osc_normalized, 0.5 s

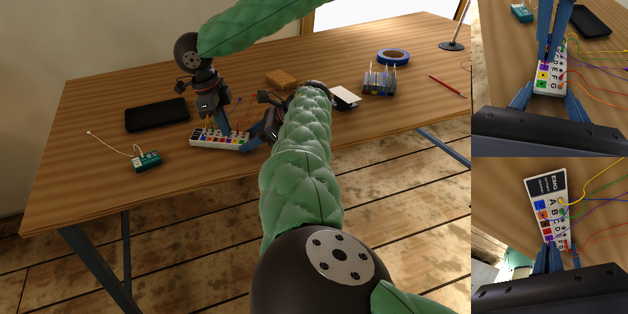R 844 -441 59, -25 -3 -97, 13 -99 0, 5. L 796 -465 15, 76 6 -65, 8 -100 0, 60. Camera 582 124 500, 30 -69 -65, -94 -33 -8

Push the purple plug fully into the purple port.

[0.004, 0.006, -0.070, 0.000, 0.000, 0.000, 1.00, 0.001, 0.001, 0.000, 0.000, 0.000, 0.000, 0.16]
